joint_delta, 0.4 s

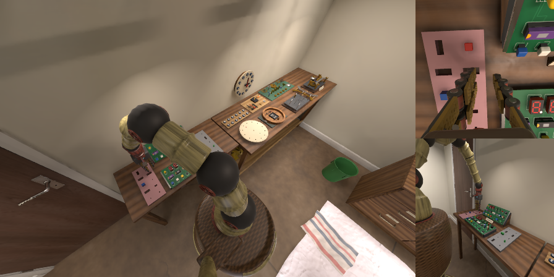R joints -19 26 36 82 0 36 20, 594 192 88, 0 0 -100, -1 -100 0, 28. Torso joints 276. Base. Camera 35 147 959, 45 -38 -81, -64 -77 0

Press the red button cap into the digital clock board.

R492587470409502529507500 B500500500
